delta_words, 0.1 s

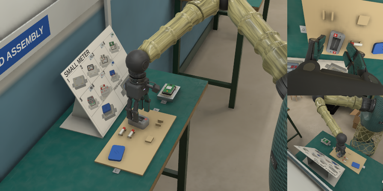R -33 1068 1389, -1 100 0, -55 0 -84, 64. Camera 1936, -1 58 81, 100 1 0

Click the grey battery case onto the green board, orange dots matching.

R down 8 away 1 close 5
